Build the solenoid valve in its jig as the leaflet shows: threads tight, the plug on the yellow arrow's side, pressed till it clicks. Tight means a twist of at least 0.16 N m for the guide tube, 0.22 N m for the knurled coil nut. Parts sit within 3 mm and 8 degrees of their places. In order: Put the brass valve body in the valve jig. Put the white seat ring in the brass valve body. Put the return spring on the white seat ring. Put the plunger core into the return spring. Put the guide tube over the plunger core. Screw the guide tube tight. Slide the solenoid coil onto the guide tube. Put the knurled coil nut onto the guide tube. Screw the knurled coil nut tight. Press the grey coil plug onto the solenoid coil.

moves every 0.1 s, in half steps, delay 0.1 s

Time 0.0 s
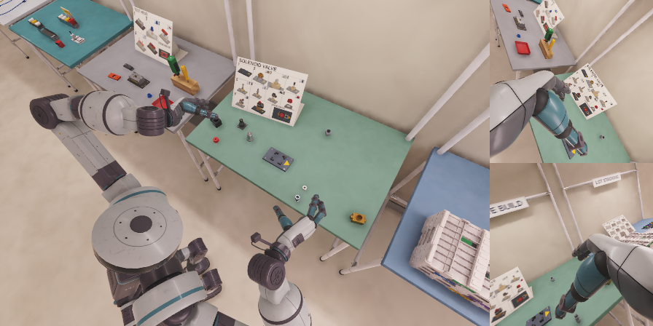C561 R525702313504551586596473511119t521486652i530630654m506630655e522768189 L445677405586547521541461418119t521513652i530370654m506370654e302657396

hold
R500496500 L500496500
R498490499e497480488 L498490499e496488495
R498480499e493464480 L498480499e495474491
R497468498e493454480 L497470498e494462488
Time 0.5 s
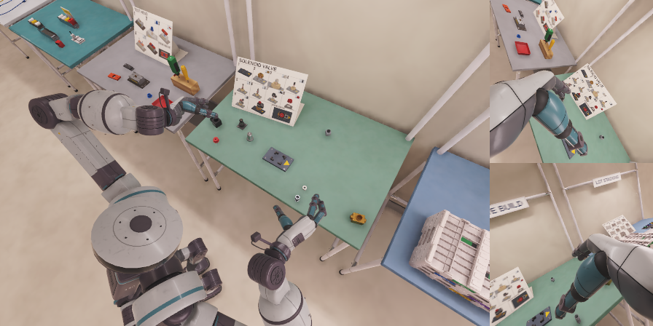C561 R525700313504551586596473512119t521486652i530630654m506630655e522764187 L445675405586546521541461418119t521513652i530370654m506370654e302654395

R498462499e492450484 L498462499e494456488
R500454500e494446488 L498454499e495452486
R500446500e497442490 L500448500e494450485
R500452500e496446492 L500452500501500498500e495452486
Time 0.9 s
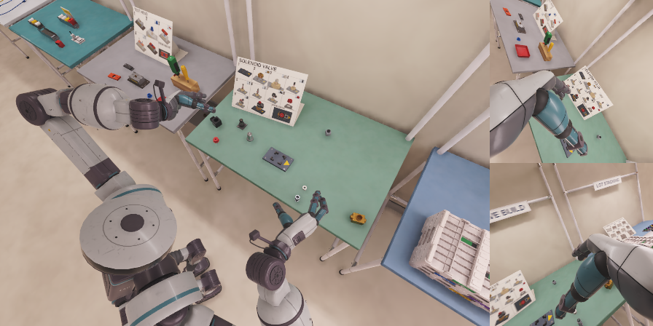C561 R525690313504551586596473512119t521486652i530630654m506630655e521752185 L445665405586547521541461418119t521513652i530370654m506370654e301644392

R500456500501500498500e495452491 L500454500e496454489
R500460500e493458492 L500460500e496456492
R500460500e495456494 L500460500e498456493
R500458500e496454495 L500458500e496456492
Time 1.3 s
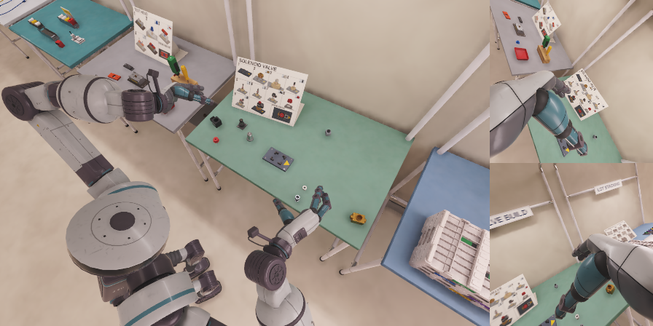C561 R525680313504550586595472511119t521486652i530630654m506630655e520742183 L445656405586546521541461418119t521513652i530370654m506370654e300634390

R500458500e495456496 L498460499e496456492
R498458499e495454496 L498458499e496454492
R498458499e495454494 L500458500e496454492
R501460498e495454494 L500460500e498456493
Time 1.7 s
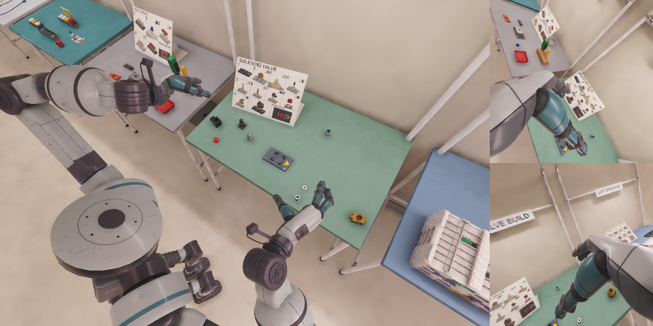C561 R524671313504550586595472512119t521486652i530630654m506630655e519732182 L445646405586546521541461417119t521513652i530370654m506370654e299625388

R501460498e495456494 L499462502e498458493
R500462500e494458495 L499460502e496456492
R499458502e494454495 L498456499e496454492
R498458499e494454495 L498458499e496452492
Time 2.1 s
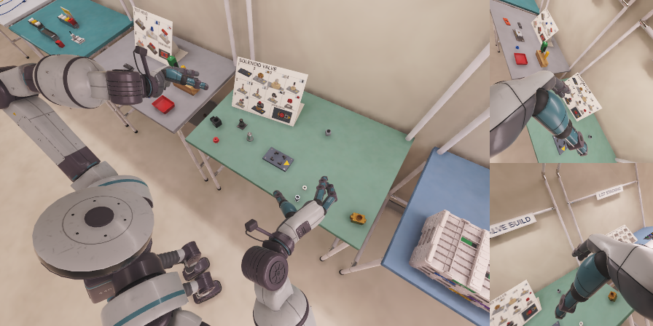C561 R525662313504550586595472512119t521486652i530630654m506630655e518722181 L445638405586546521541461418119t521513652i530370654m506370654e299615387

R498456499e492452494 L498456499e495450491
R498456499e490452493 L498456499e496448492
R501452498e490448493 L498454499e496446489
R500456500e490450490 L500458500e496446489
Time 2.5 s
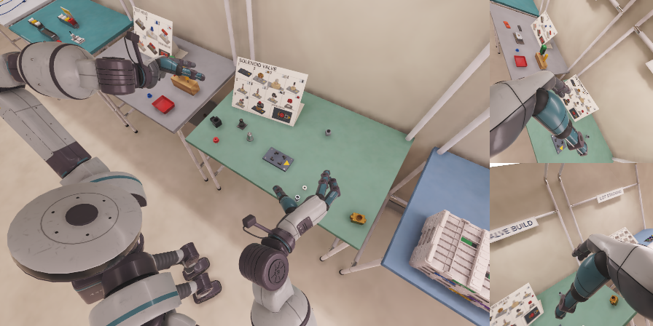C561 R524653313504550587595472511119t521486652i530630654m506630655e516712180 L444628404586546521541461418119t521513652i530370654m506370654e298604385

R500458500e487452490 L500458500e496446489
R498460499e486452489 L500460500e496446489
R498460499e486452489 L500460500e496446489
R500464500e485454491 L500462500e497446490
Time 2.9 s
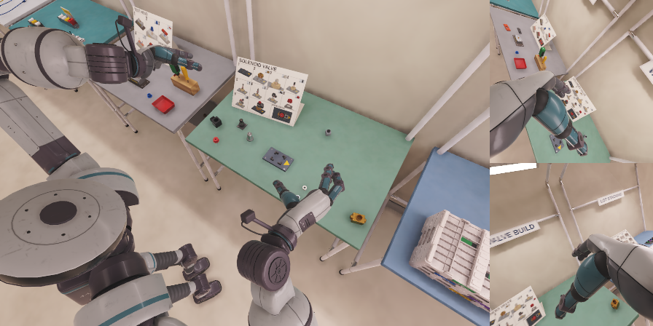C561 R524644313504550586595472512119t521486652i530630654m506630655e514701178 L444619404586546521541461417119t521513652i530370654m506370654e298592382

R502466501e481456488 L500466500e497444490
R503474502e478458483 L503474502e500442490
R503486502e479468484 L505484504e503450492
R503500502499500502500e487484490 L505496504499500502500e505470496
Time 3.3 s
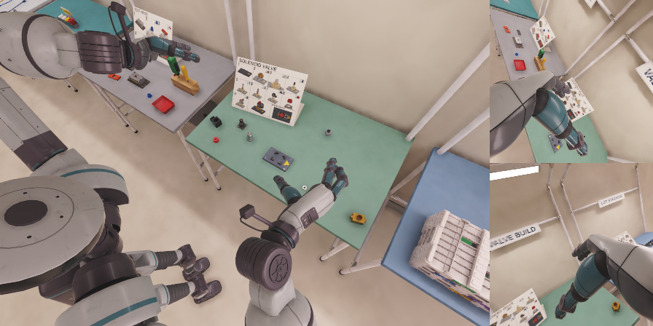C561 R525638313504550586595472512119t521486652i530630654m506630655e509693175 L445613405586546521541461418119t521513652i530370654m506370654e298580380

R504506501 L506504502e506492502
R504502501 L503502502
hold
hold
